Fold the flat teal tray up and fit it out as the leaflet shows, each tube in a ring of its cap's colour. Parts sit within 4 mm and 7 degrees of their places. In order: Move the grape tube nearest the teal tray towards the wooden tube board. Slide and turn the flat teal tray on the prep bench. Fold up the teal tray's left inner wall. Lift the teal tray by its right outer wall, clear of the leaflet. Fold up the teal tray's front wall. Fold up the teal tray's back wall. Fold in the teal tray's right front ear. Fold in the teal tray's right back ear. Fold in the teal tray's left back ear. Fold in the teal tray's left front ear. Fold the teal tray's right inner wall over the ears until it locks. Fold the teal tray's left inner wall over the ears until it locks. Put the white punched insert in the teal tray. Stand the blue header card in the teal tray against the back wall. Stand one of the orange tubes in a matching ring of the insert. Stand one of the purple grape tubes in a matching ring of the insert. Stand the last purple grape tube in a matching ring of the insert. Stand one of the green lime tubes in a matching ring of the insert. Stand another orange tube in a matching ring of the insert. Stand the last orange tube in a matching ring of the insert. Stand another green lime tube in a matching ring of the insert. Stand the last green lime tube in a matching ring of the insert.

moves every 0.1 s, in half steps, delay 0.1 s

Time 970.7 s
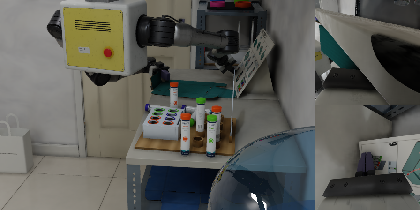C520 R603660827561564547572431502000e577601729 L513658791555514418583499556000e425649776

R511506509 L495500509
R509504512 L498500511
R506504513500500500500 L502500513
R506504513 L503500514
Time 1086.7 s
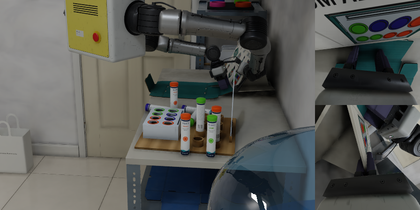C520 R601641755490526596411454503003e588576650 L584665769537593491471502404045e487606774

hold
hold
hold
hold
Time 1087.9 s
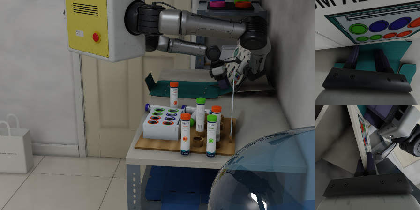C520 R601640755490526596411454503003e588576650 L584665769536593491471502404044e487605774

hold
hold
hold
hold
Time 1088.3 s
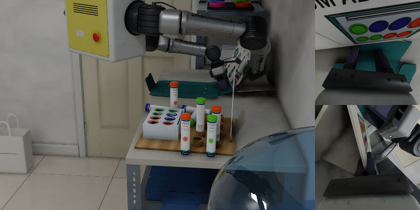C520 R601640755490526596411454503003e588576650 L584665769536593491471502404044e487605773

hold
L496500500
R499500497500500500500 L499500497500500500500
hold
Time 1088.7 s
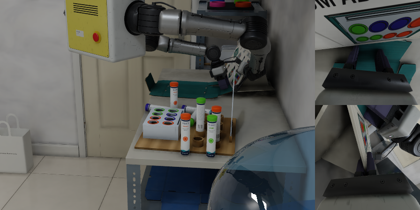C520 R601640755490526596411454503003e588576650 L584665769536593491471502404045e487605774

R501502498
L502500501
hold
hold
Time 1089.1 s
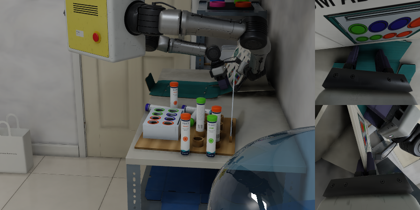C520 R601640755490526596411454503003e588576650 L584665769536593491471502404045e487605773

hold
hold
hold
hold
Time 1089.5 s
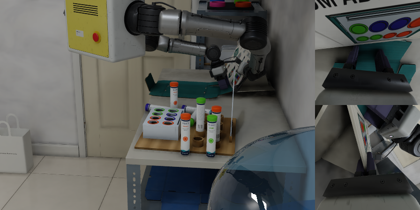C520 R601640755490526596411454503003e588576650 L584665769536593491471502404045e487605773

hold
hold
hold
hold
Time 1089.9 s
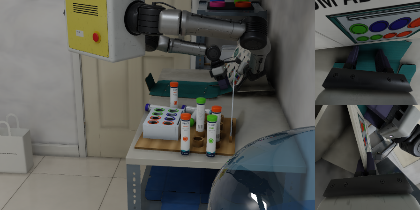C520 R601641755490526596411454503003e588576650 L584665769536593491471502404045e487605773

L494494501
L488490504
L486492510498506499500
L491496515497512501500
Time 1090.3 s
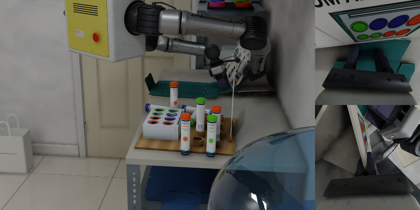C520 R601641755490526596411454503003e588576650 L582664770536593491470502404045e485606777

L495500520497516501500
L496500518498516499500
L496504518498514499500
L495506516497512501500
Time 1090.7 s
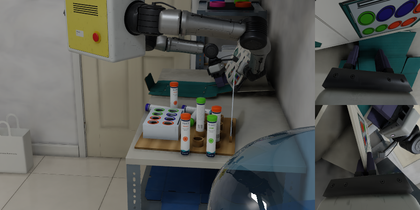C520 R601641755490526596411454503003e588576650 L581664774535593485460500408045e484606778

L497510508499508502500
L500512504
L500514500
L499514502
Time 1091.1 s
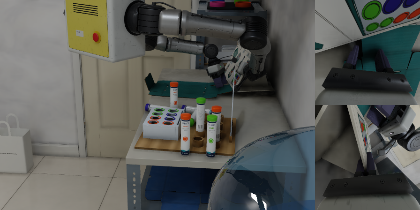C520 R601641755490526596411454503003e588576650 L580665775533593483455500411045e485605777

R500496500 L498512499
R499492502497502498500
R496490502496502500500 L499510494
R496492502
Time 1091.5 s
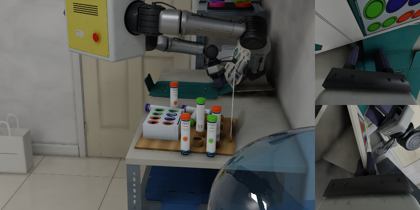C520 R601639755490527596411454503003e588575650 L580666776533593483455499411045e486605777

R496494502497502501500 L500508496
R497492501497502501500 L499508494
R497490498496500502500
R497490501496500500500 L499508494
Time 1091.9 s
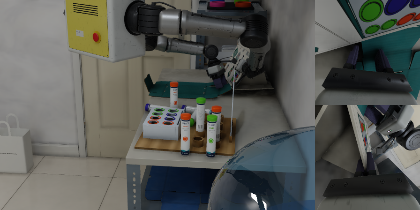C520 R600638756490529595412452505003e589573650 L580666775533593483455499411045e485606777

R496490502
R496490502497502501500 L498510496
R496490502496502502500 L498510496
R496488502497502505500 L499510494
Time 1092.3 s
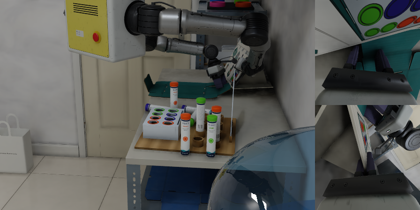C520 R599637756490531595412454506003e589572649 L580666775533593482455499410044e485606777

R497486505 L499512494
R495484504499504506500
R495486504496504507500 L499512494
R494486506
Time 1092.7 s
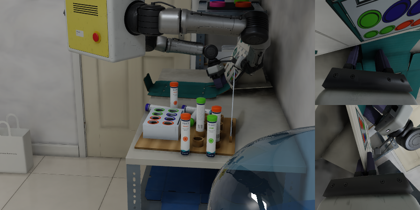C520 R598635756491533594411454508003e589570649 L580666774534592482455499411045e485606777

L499514494
R493492503
hold
hold
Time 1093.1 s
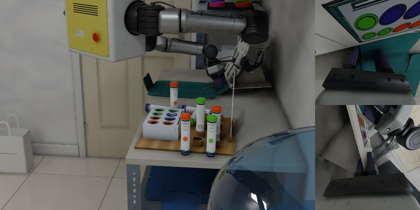C520 R598635756492534594411454509003e589570649 L580666774534592482455499411045e484606778

hold
hold
hold
hold
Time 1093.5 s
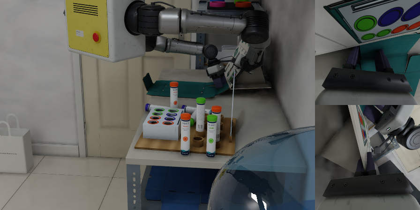C520 R598635757493535594411454510003e589570649 L580666774534592481455499411045e484607778

hold
R494496501502498508500
hold
hold
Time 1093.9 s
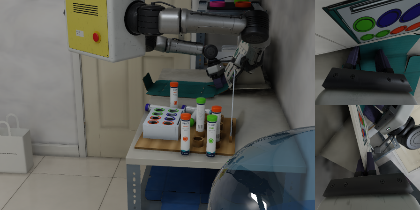C520 R599635757493535593412454510003e589570649 L580666774534592481455499411045e484606778

R493494500
hold
R492494502502498508500
R491492504503498511500
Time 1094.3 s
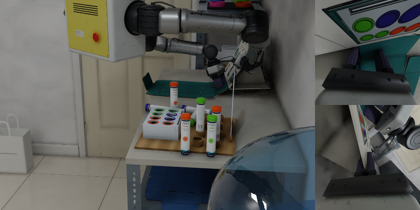C520 R599635757493535593412454510003e589570649 L580666774534592481455499411045e484606778

R489490503504498512500 L500516496
R486490503504498512500
R486488503505498515500 L499518494
R485488505505498515500
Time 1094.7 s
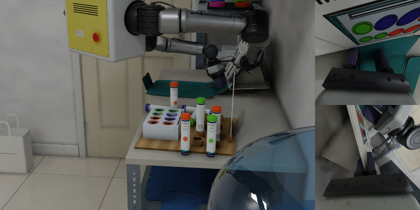C520 R598634757493535593413452511004e589570649 L580665774534592481455498411045e484606778

R487486506505496515500
R485486505507496516500 L501518494
R485486505
R485488505508496514500 L500518493
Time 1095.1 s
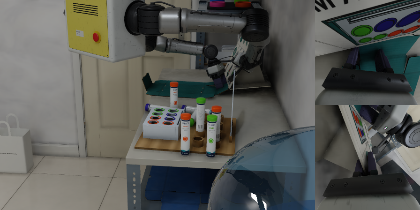C520 R597633757492535593415448512009e589569649 L580666774534592481455498411045e485606777

hold
R487490506507496511500
hold
R488492504
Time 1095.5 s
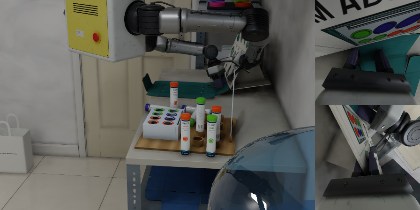C520 R597633758491535593416446512012e589569650 L580666773534592481456498410045e485606777

hold
R490492505
hold
R489494507
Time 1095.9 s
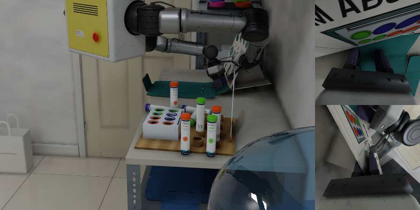C520 R597632758491534594416446512012e589569650 L580666774534592481456498410045e485606777

hold
hold
R487494506
R489494507
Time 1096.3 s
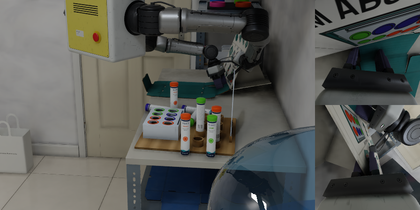C520 R597632759491534594416446511012e589569650 L580666774534592482456498410045e485606777

R489496507
R489496507
R489496507
R489496507503496511500
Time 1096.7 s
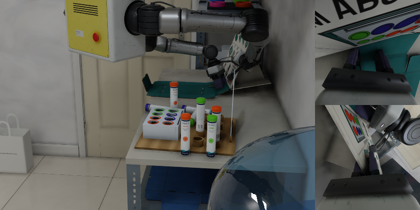C520 R597632759491533594416446511012e589569650 L580666774534592481456498410045e485606777

R488496509 L501514491504502500500
hold
R486496508
hold
